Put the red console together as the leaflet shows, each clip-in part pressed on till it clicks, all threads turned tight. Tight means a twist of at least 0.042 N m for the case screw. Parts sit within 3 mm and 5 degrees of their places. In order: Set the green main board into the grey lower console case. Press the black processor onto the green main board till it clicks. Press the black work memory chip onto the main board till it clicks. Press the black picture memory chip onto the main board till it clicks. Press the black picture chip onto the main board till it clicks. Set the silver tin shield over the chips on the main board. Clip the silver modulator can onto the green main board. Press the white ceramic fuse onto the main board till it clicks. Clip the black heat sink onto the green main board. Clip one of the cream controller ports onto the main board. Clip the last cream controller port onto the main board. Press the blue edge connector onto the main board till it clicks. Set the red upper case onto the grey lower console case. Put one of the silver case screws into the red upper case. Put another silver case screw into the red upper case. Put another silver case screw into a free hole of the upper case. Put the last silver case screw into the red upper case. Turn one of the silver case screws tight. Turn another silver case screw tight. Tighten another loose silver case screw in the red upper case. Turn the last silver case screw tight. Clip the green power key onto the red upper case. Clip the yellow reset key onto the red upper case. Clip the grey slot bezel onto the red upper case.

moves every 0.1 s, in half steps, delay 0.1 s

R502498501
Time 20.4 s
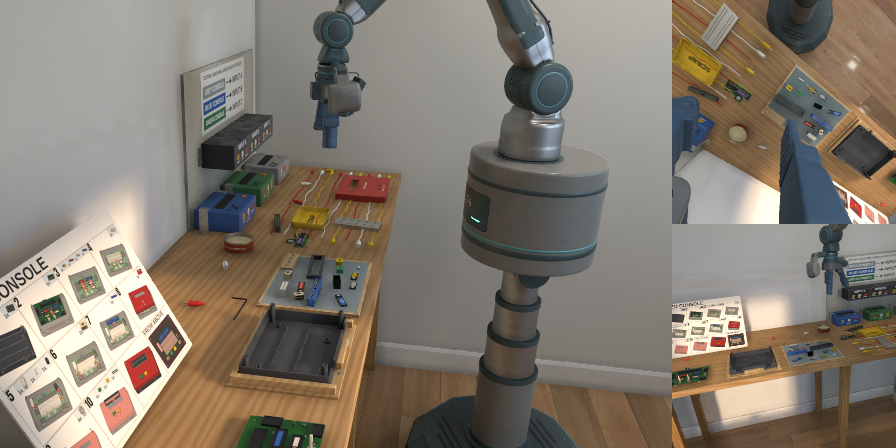C520 R500591622500600500520500402090e574470642

B501502500
B503506500
B506513500
B510520500
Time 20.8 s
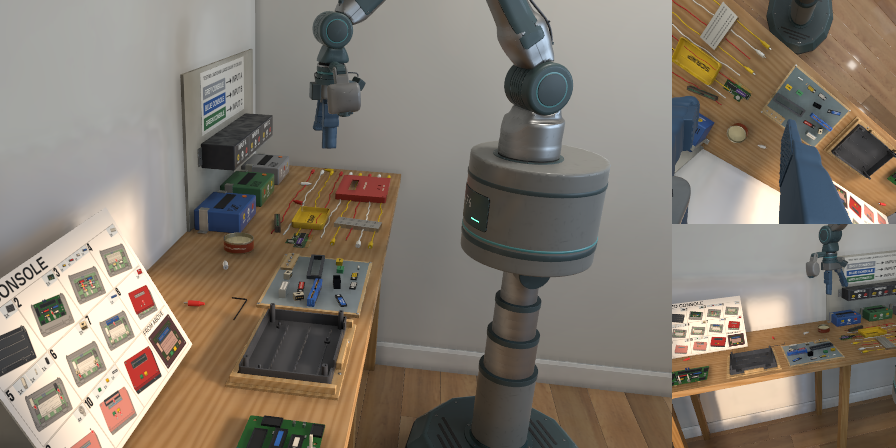C520 R499591619500600500520499402090e573470640

B513527500
B516533500
B519538500
B522543500
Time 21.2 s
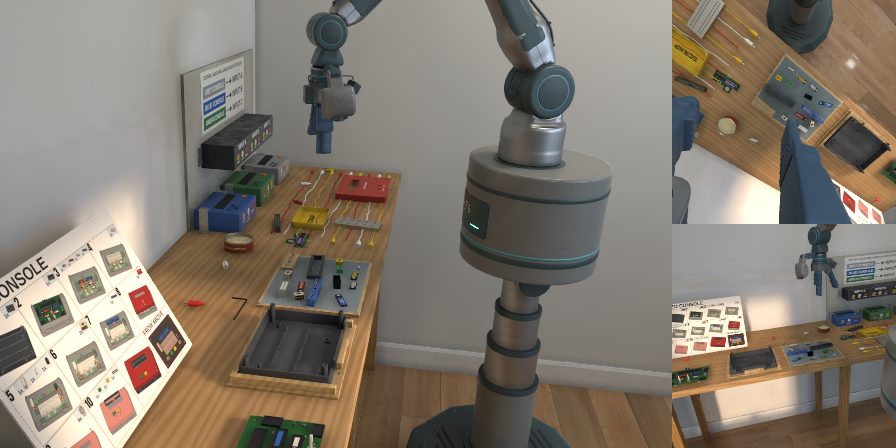C520 R495591605500600500520500402090e570470625

B524549500
B526554500
B528557500
B530560500
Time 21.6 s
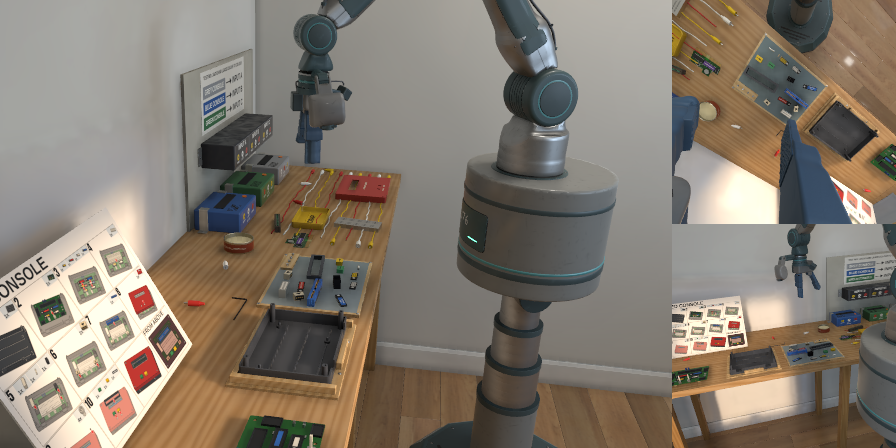C520 R489591581500600500520500402090e564470602

B532563500
B532565500
B533567499
B533567499
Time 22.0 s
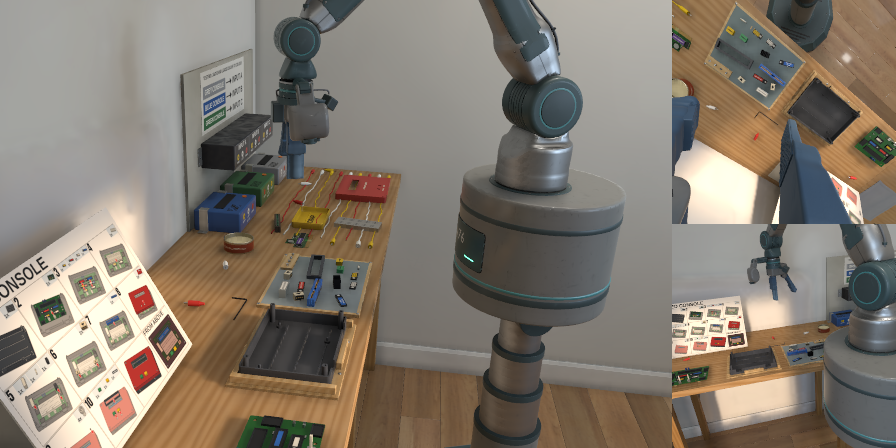C520 R481591552500600500520500402090e556470572

B533567500
B532566500
B532565500
B531562500
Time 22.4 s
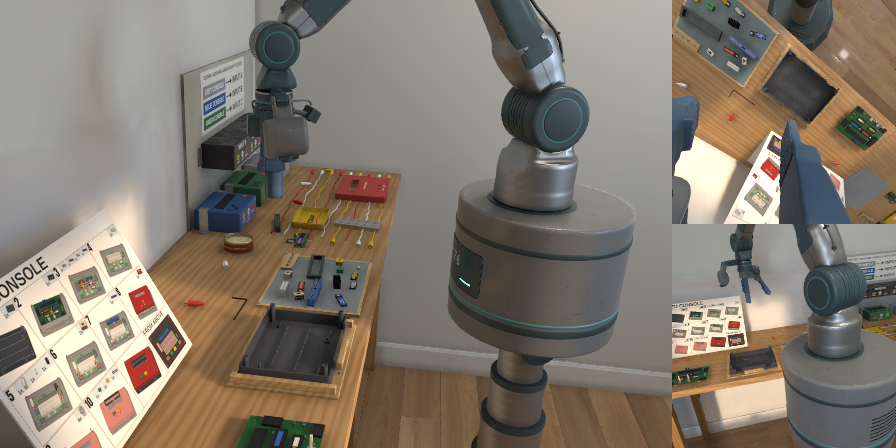C520 R474591522500600500520500402090e548470542

B530559500
B528556500
B525552500
B523548500
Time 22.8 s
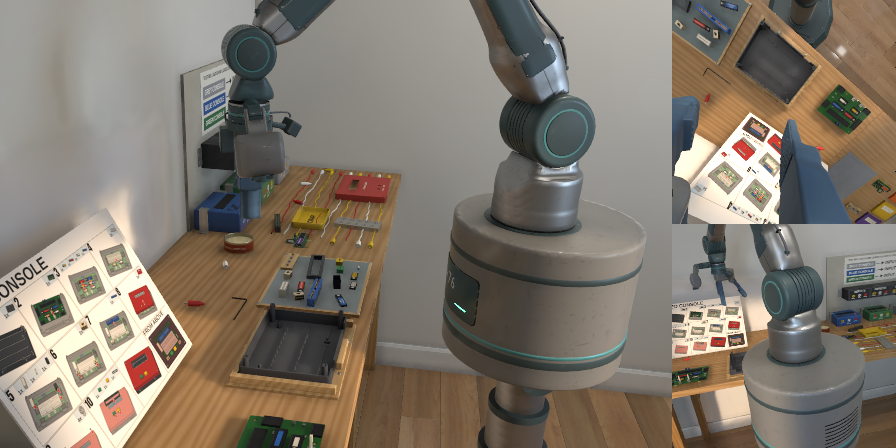C520 R467591496500600500520500402090e542470517

B521542500
B518537500
B515531500
B512525500
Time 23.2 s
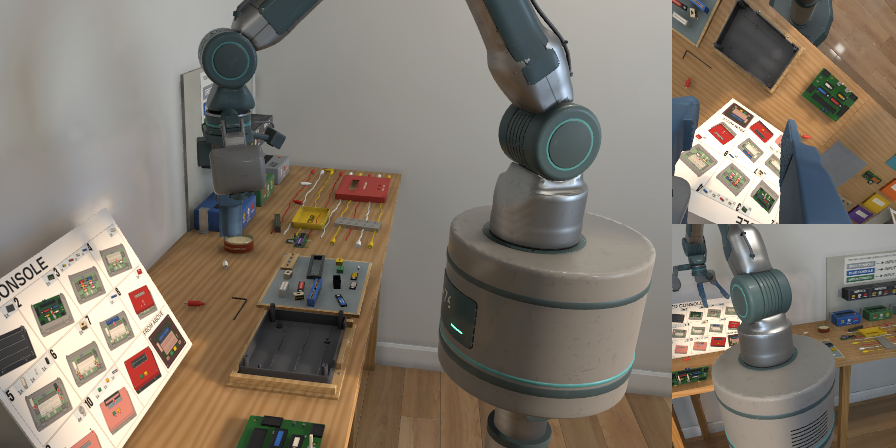C520 R463591478500600500520500402090e537470499

B509518500
B506511500
hold
hold
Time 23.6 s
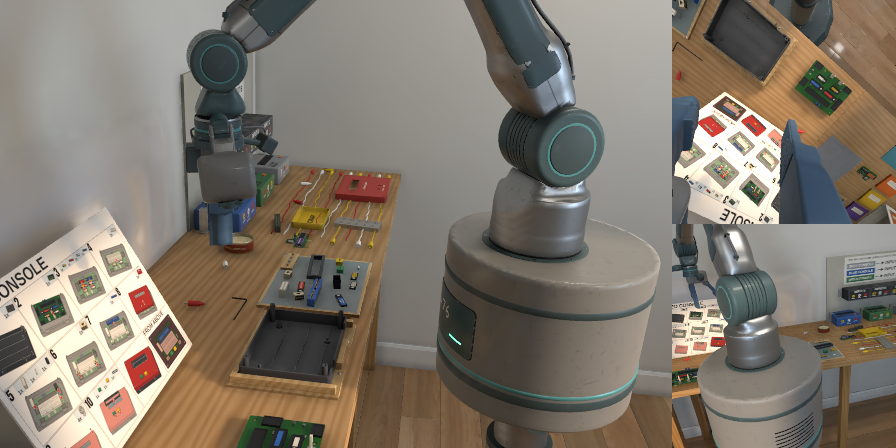C520 R461591472500600500520500402090e536470493

hold
hold
hold
R510500493500492500460
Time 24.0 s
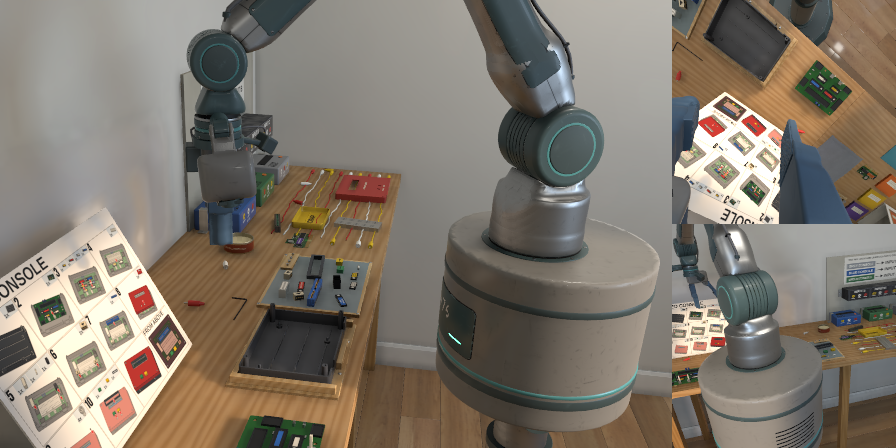C520 R461591473500600500520500402090e536470494

R522500486500482500460
R532500478500472500460
R537502473500466500460
R539502472500464500462
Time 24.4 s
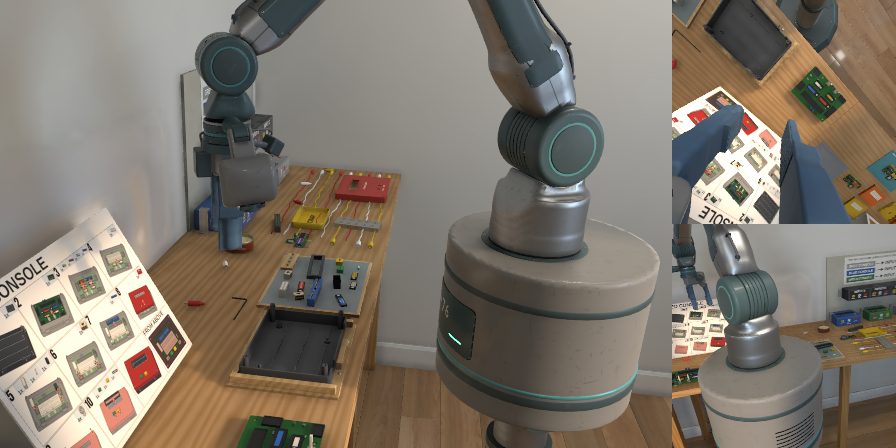C520 R467592469500600500538500407034e539468492

R540502470500464500500
R540502470500464500500
R540504470500462500500
R540504470498462499500
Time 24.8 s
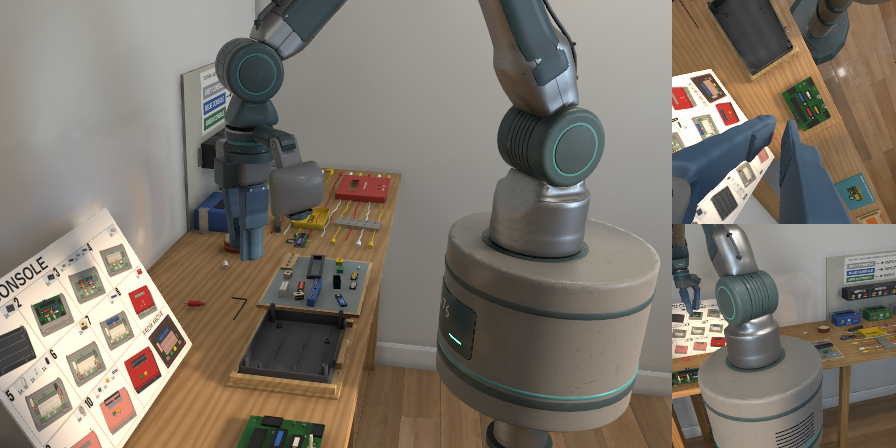C520 R475593462500600500561500421012e543466490

R540502470498464499500
R539502472500464500500
R539502472500464500500
R540504470500464500500
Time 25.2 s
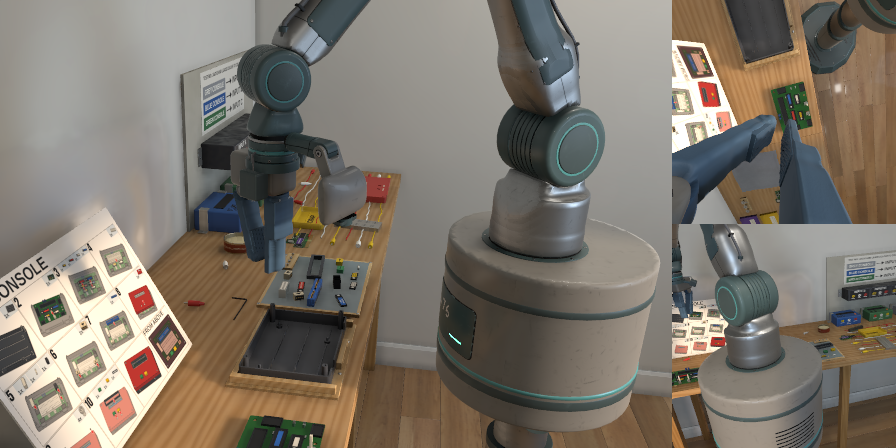C520 R483594456500600500580500440012e547465488

R540504470498462499500
R540504470498462499500
R539504472500464500500
R539506472500464500500
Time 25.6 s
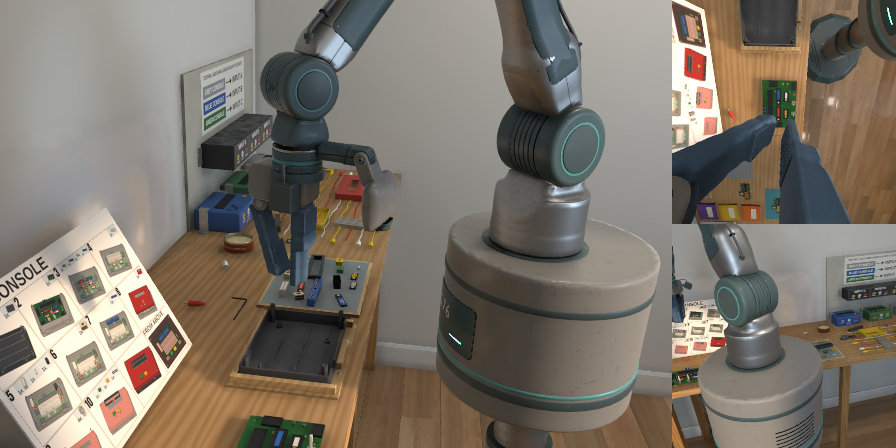C520 R491595449500600500593500464012e550464485

R536510475500466500500
R528516482498476499500
R518520489498484499500
R509514495
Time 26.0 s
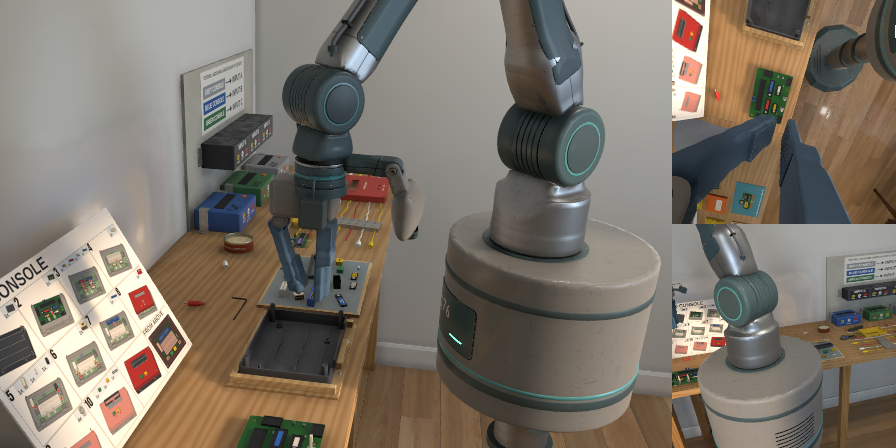C520 R497599445500600500599500483012e551464482

R504504500
hold
hold
hold
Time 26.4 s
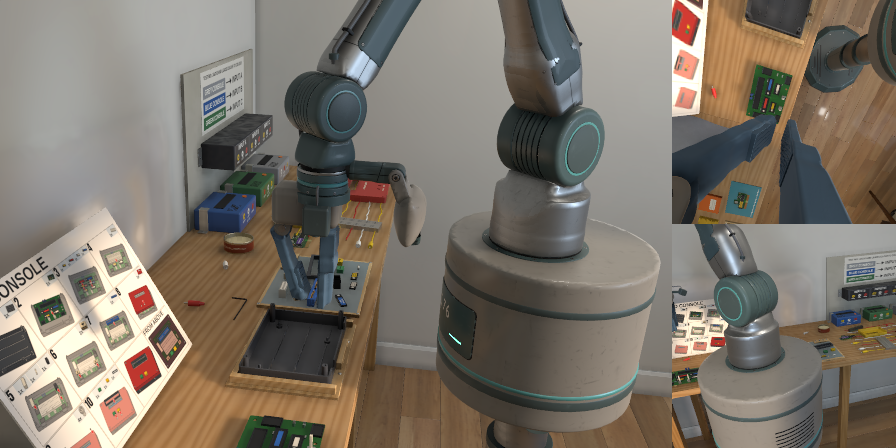C520 R497599445500600500599500484012e551465482

hold
R501496503
R503496503
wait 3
R502500501
R502508501e496512498
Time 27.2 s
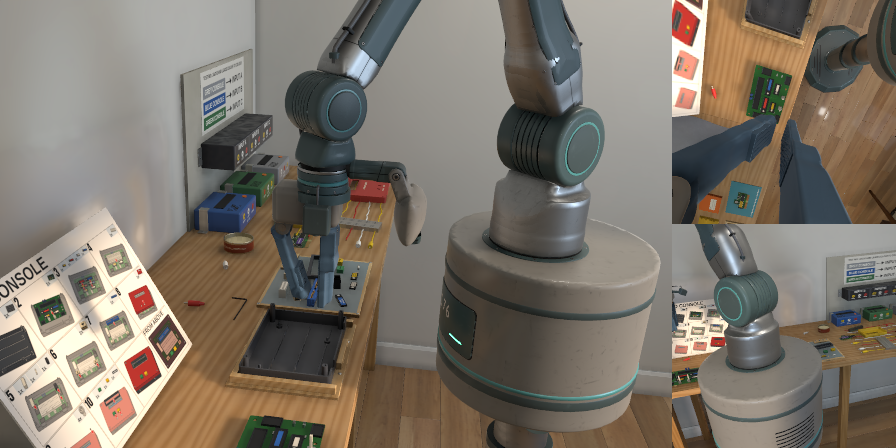C520 R497599445500600500599500483012e551465482

R501520503e498526499
R503532503e498538499
R503540503e495544497
R502550501e490548493
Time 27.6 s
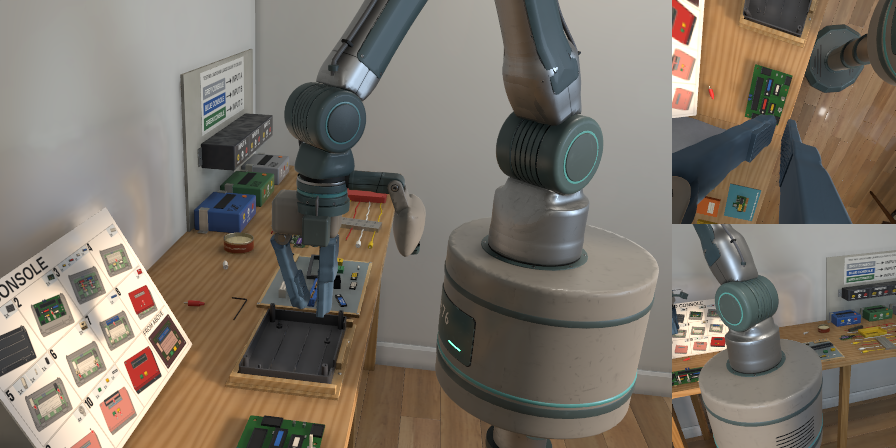C520 R497605445500600500599500483012e551471482

R502548501e492548494
R501540503e496544498
R501536503500500500500e498542499
R503538503e496544498
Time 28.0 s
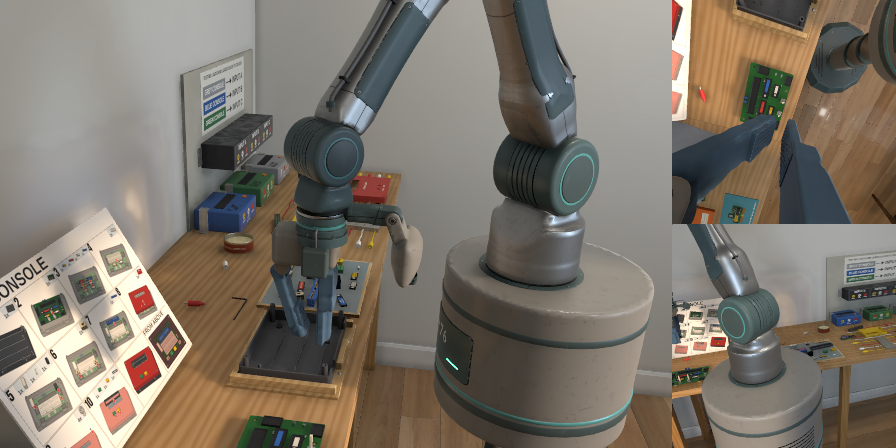C520 R497615445500600500599500483012e550480482

R502538501e498544499
R502538501e500544500
R501542503e496546498
R503540503e498544499
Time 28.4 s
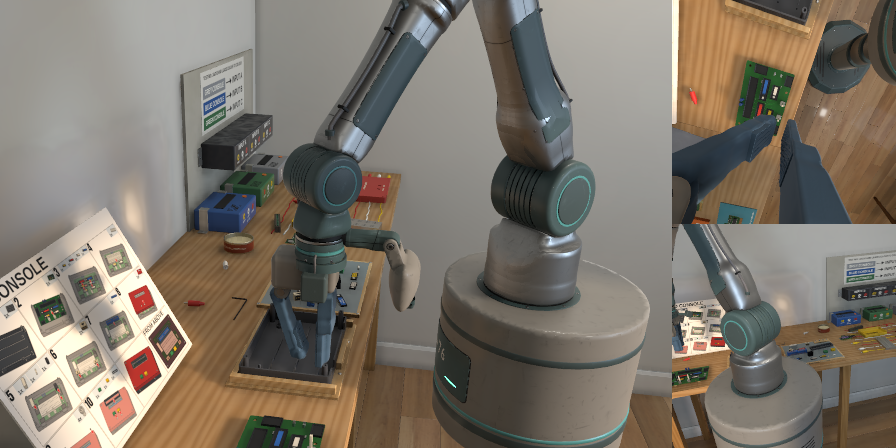C520 R497624445500600500599500483012e550490482

R501538503e498544499
R502540501e498544499
R502542501e496546498
R502542501e496544498
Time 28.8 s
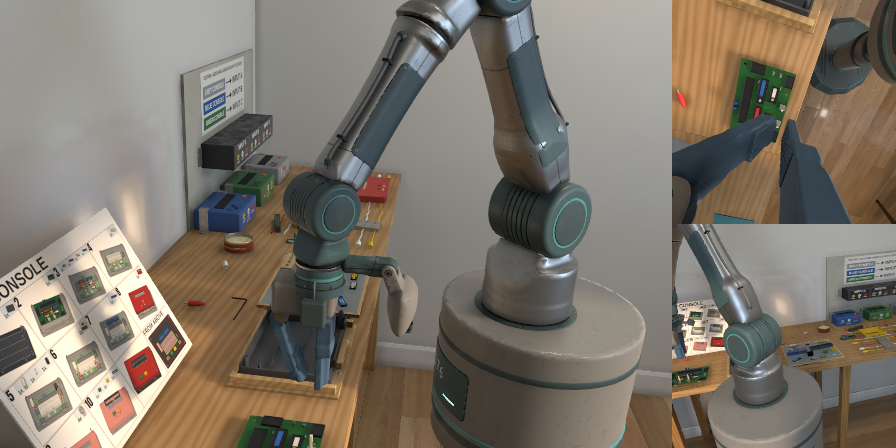C520 R497633445500600500599500483012e550499481

R501538503e498542499
R501536503e500542500
R503532503e504540502
R502522501e505534504
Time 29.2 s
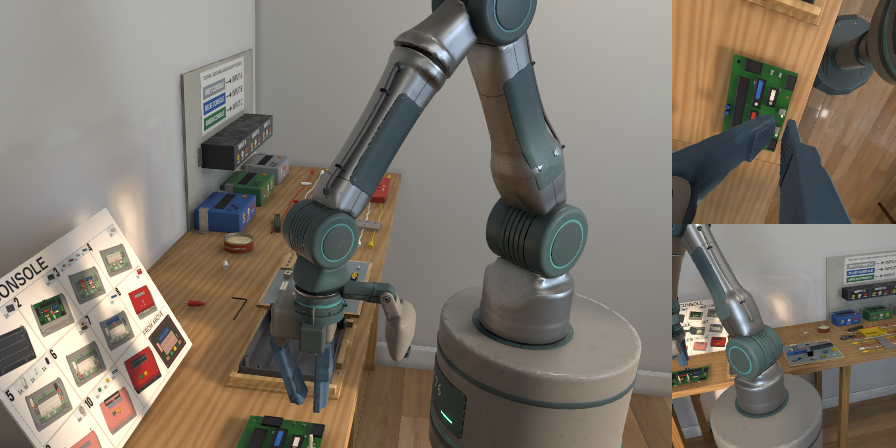C520 R497642445500600500599500483012e550507482

R502508501
hold
hold
hold
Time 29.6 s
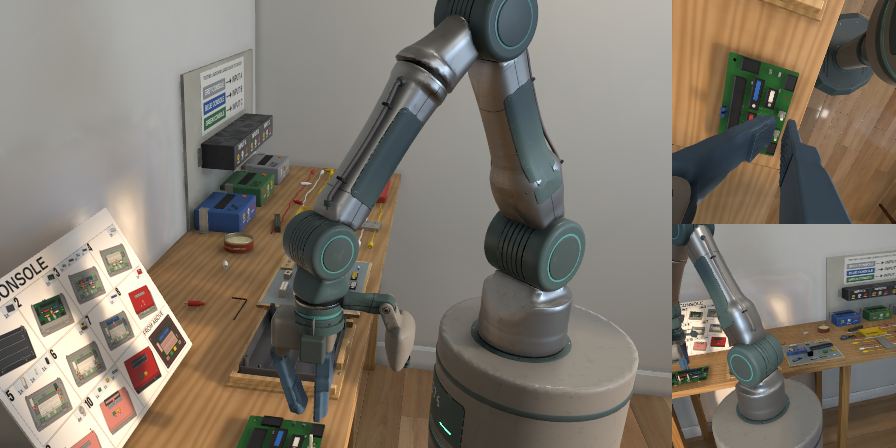C520 R497644445500600500599500483012e551509482

hold
hold
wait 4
R501512503
R501524503
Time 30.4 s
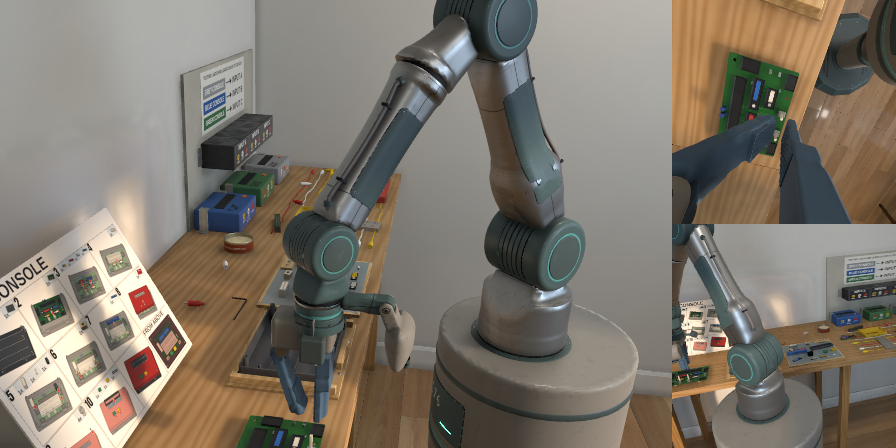C520 R497644445500600500599500483012e550510482

R501534503
R501534503
R501532503
R500524500
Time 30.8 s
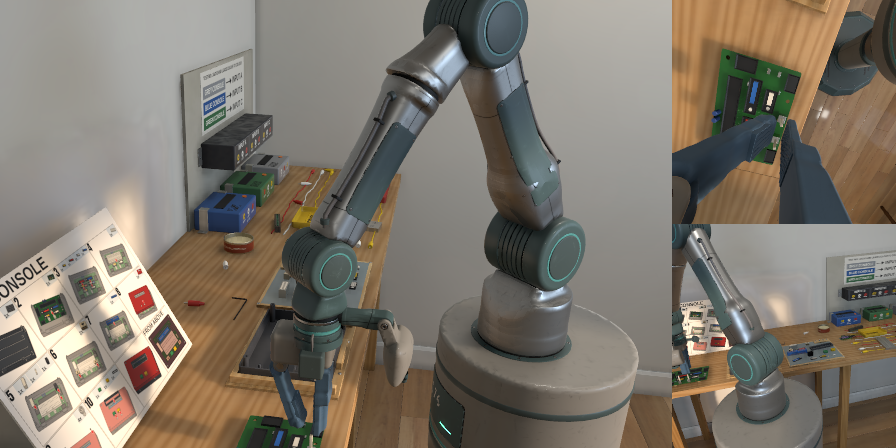C520 R497652445500600500599500483012e546513479

R502520501
R502518501
R501518503
R501516503
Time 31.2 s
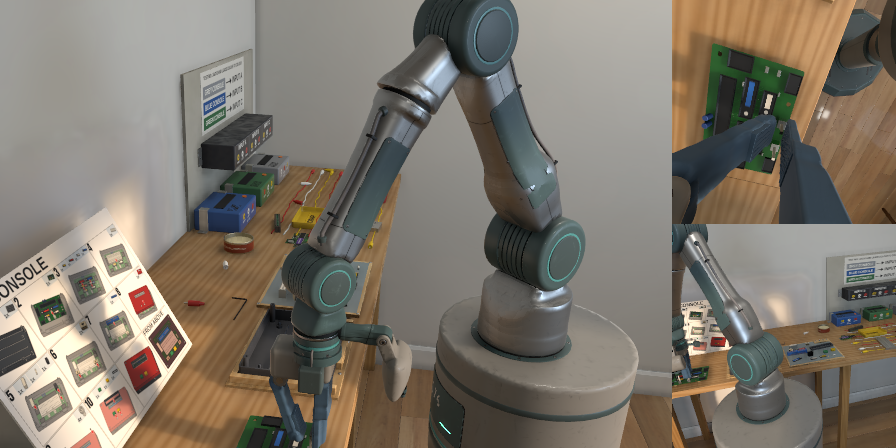C520 R497656445500600500599500483012e543515477

R501508503
R499502502
hold
hold
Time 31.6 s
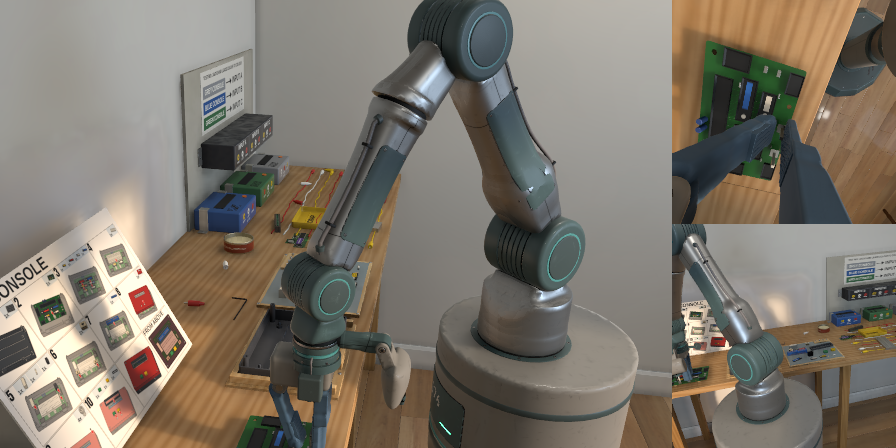C520 R497658445500600500599500483012e542515476

R501498503500500500488
hold
hold
hold
hold
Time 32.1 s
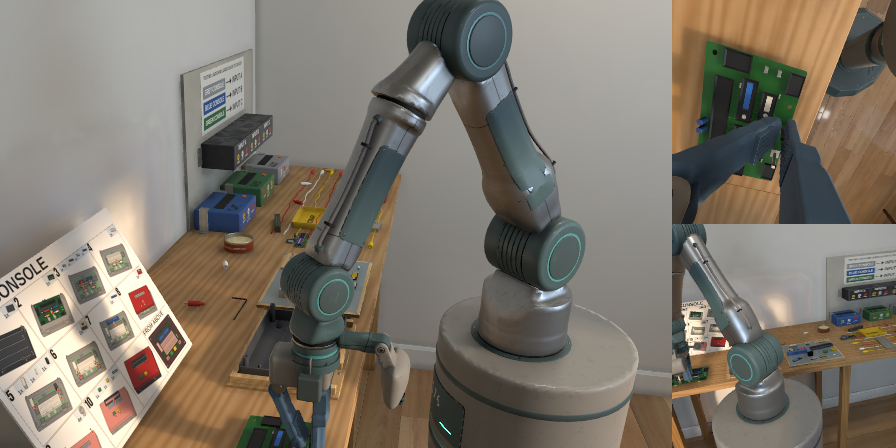C520 R497658445500600500599500483003e542515476

hold
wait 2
R502488501
R503476503
R502460510
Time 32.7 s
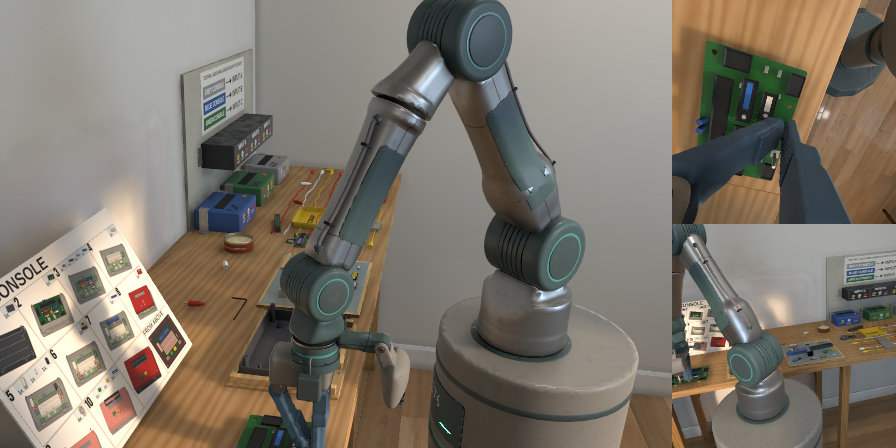C520 R497657445501600500599499483003e543514477

R502450523
R503452554
R505460584
R508474601
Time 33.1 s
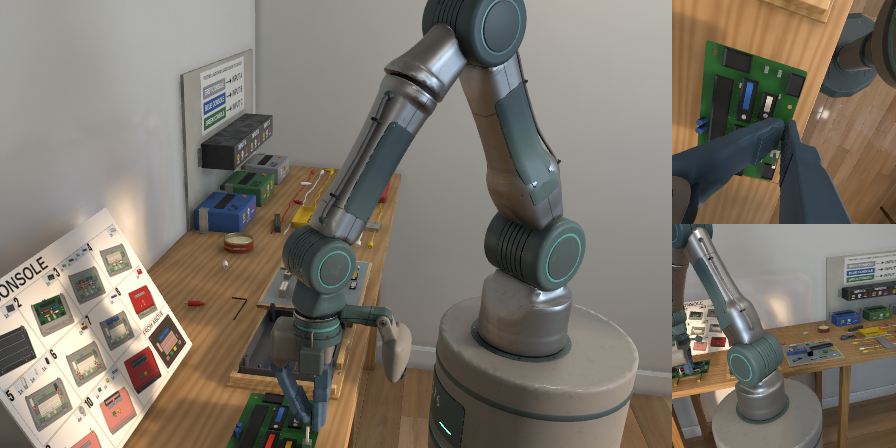C520 R497648453500600500599500484003e550509486

R509486605
R508494607
R508494607
R508492607
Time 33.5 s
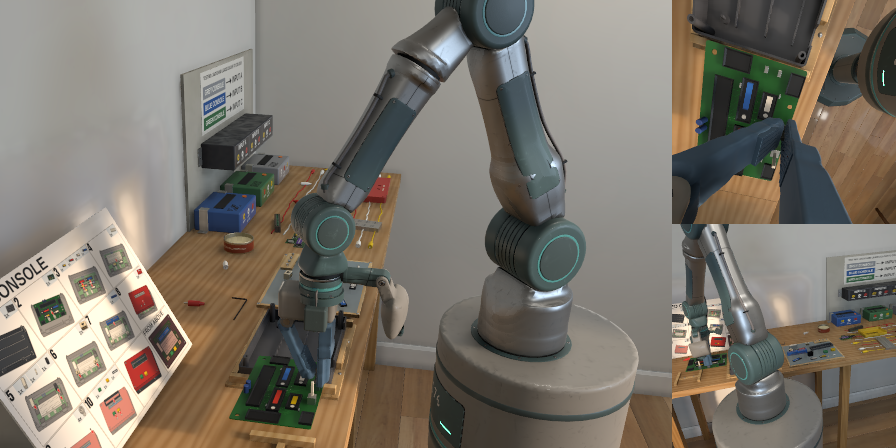C520 R498646475501600499599499484003e554505497

R508492607
R508492607
R508494607
R507496604
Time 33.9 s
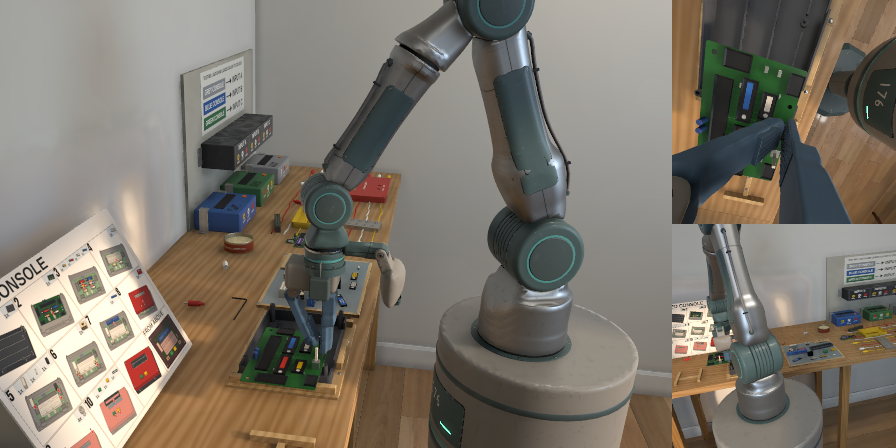C520 R499644497500600499599499484003e557504505

R508502601
R507512585
R505524566
R503532541
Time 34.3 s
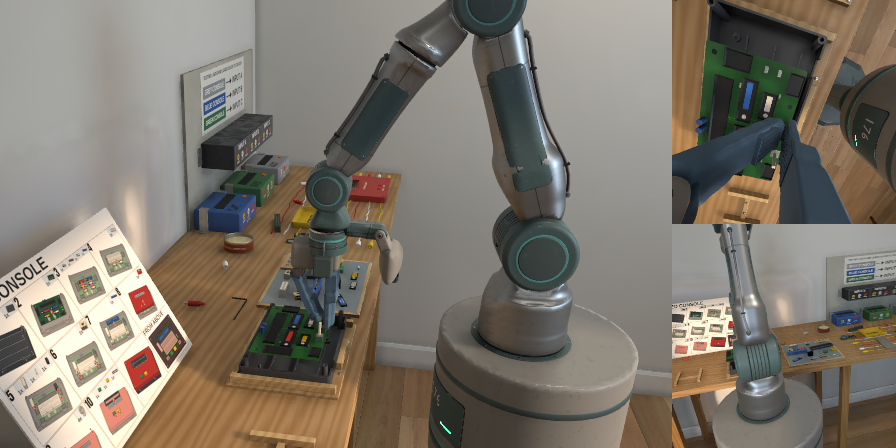C520 R500646516500600499599500483003e554505512

R502534519
R502522505
hold
hold
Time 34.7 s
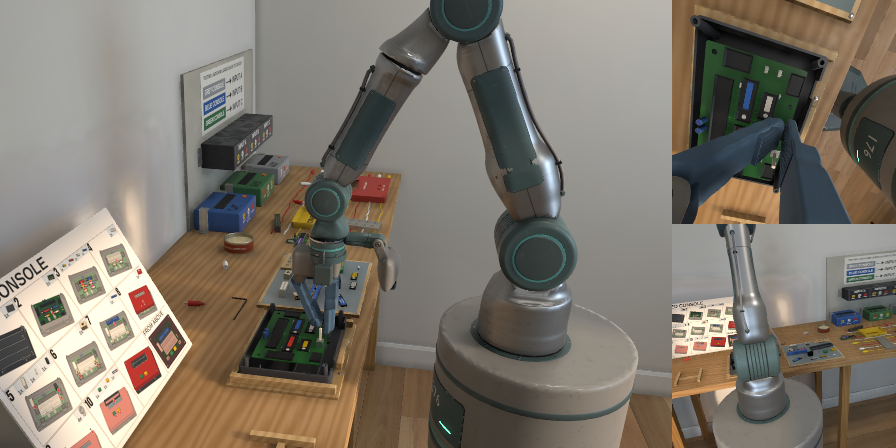C520 R500652521500600500599500483003e550506513

hold
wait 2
R501498498
R502498496
hold
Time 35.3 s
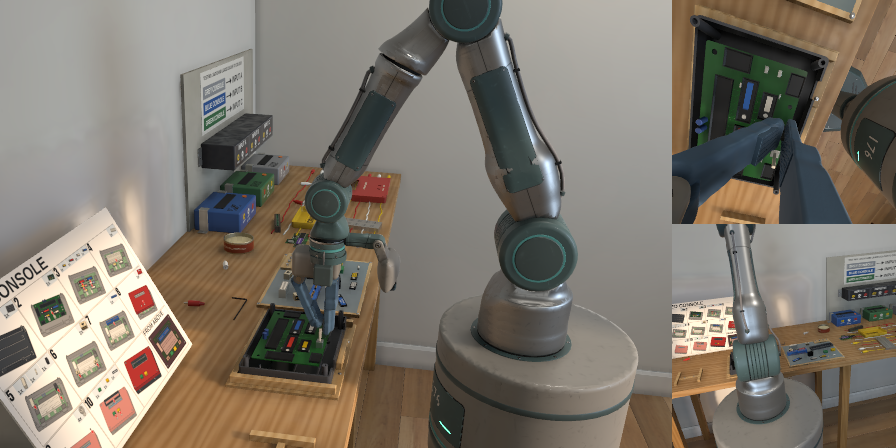C520 R500652520500600500599500483003e550507513

hold
hold
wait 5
R505510504500498500500
R506522507499498497500
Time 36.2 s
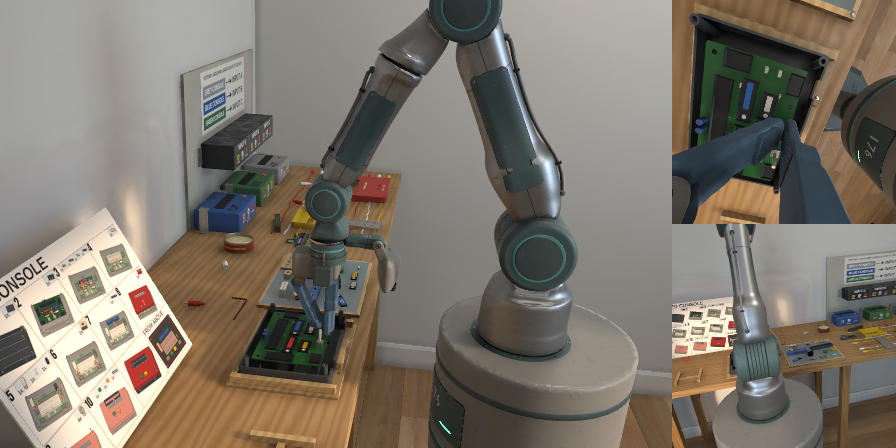C520 R500653520500600500599500484003e549507513

R506522507
R503512503
R503506499
R503508499
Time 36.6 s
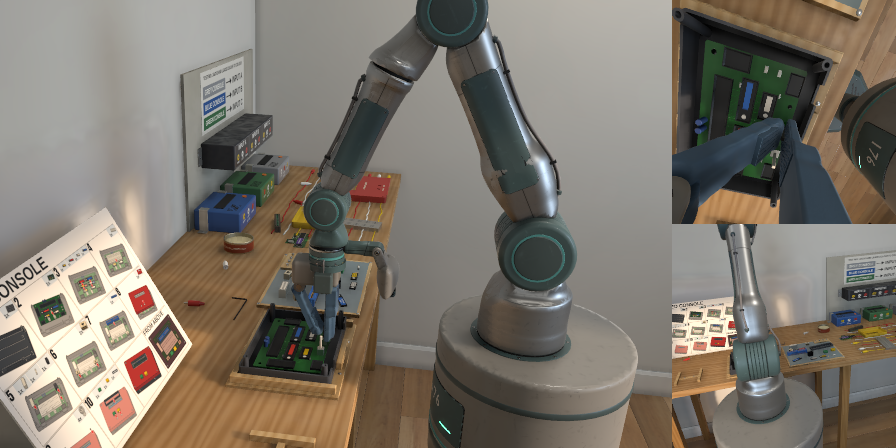C520 R500656522501600500599499484003e545508514

hold
hold
hold
R503508499
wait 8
R503496499
R503486499
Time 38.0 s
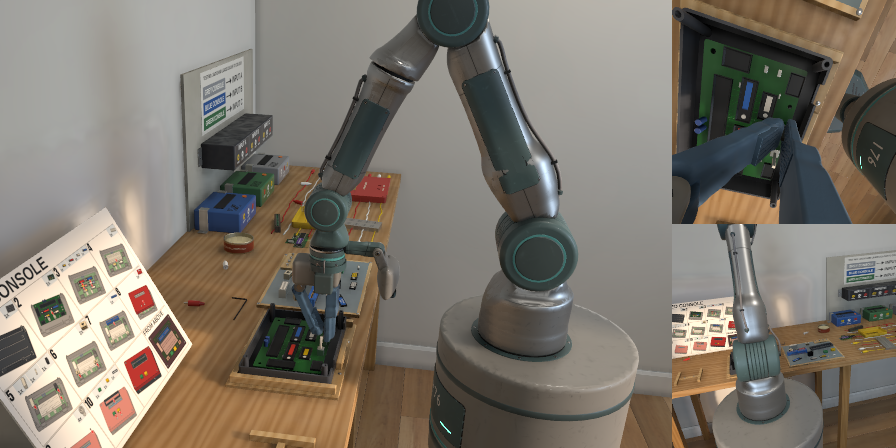C520 R500656521501600500599499484003e545508514

R503484499
hold
hold
hold
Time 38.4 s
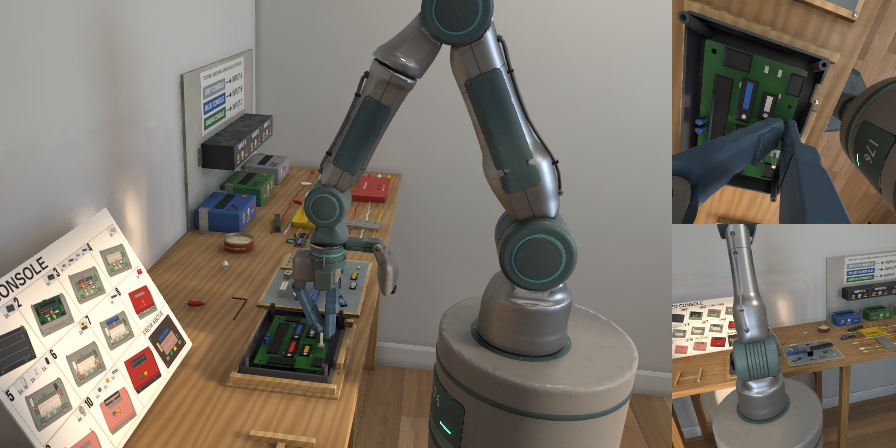C520 R500655521502600499599498484003e547508514

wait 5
R501502498500502500500
R502506496499502502500
R502508496
R502508496
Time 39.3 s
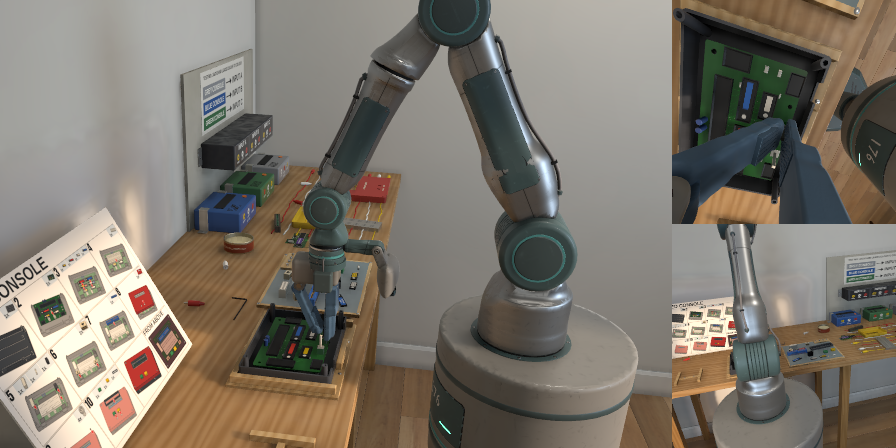C520 R500656521501600499599499483003e546508514

R503508499
R503508499
R500502500
hold
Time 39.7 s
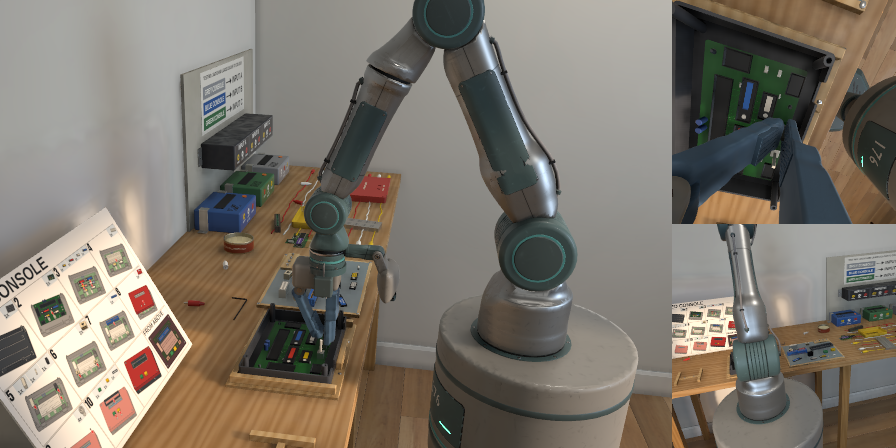C520 R500658521501600499599499483003e544509515

R501498498
hold
R503498497
hold
R504498500
R504498502
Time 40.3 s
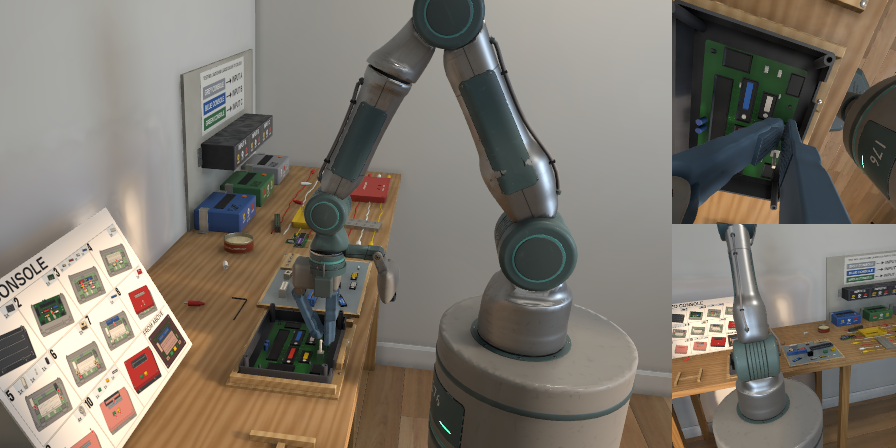C520 R500658521501600499599499483003e544509515

R503498503
R501498503
R500498500
hold
hold
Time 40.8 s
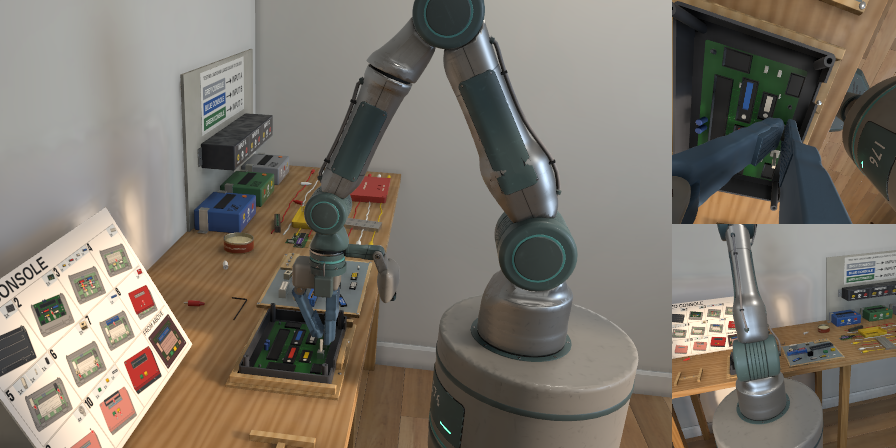C520 R500658521501600499599499483003e544509515

R501498498
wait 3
R503498499500500500510
R503498499500500500507
hold
hold
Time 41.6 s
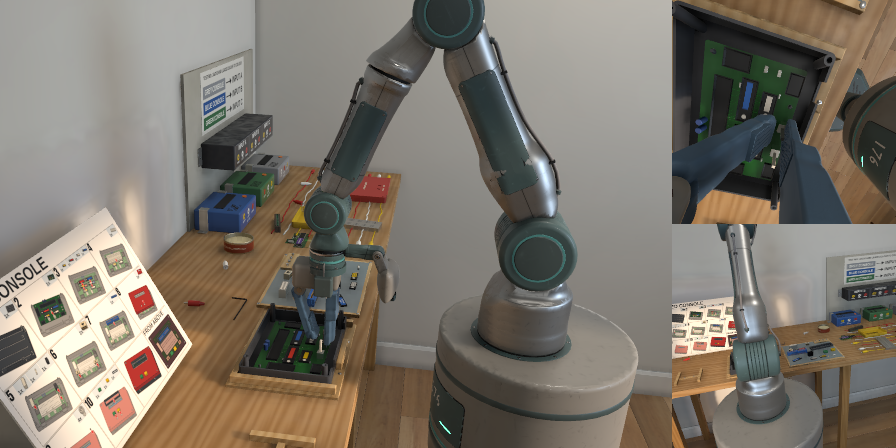C520 R500658521501600499599499483013e544509515

hold
R503496499
R503490499
R503482499
R509470500500502500500
